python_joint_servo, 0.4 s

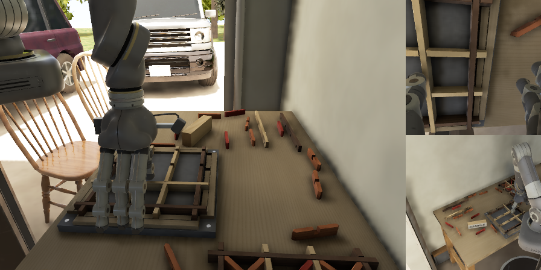R joints 38 35 -26 135 31 16 32, 210 -345 77, -8 -9 -99, -63 -77 12, 142, tips 0 -86 179, 30 93 177, 0 79 182, -30 94 177. Torso joints 880. Base. Camera 92 -755 396, 51 74 -44, 82 -58 -3
arm.servo_j([0.655, 0.603, -0.448, 2.361, 0.544, 0.272, 0.565])
arm.gripper.move(0.142)
arm.move_thumb(0.000, -0.086, 0.179)
arm.move_index(0.030, 0.093, 0.177)
arm.move_middle(0.000, 0.079, 0.182)
arm.move_ring(-0.030, 0.094, 0.177)
torso.move(0.880)
base.move(0.000, 0.000, 0.000)

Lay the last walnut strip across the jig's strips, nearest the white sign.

arm.servo_j([0.642, 0.593, -0.463, 2.363, 0.535, 0.283, 0.569])
arm.gripper.move(0.150)
arm.move_thumb(0.000, -0.085, 0.176)
arm.move_index(0.030, 0.083, 0.178)
arm.move_middle(0.000, 0.082, 0.178)
arm.move_ring(-0.030, 0.082, 0.178)
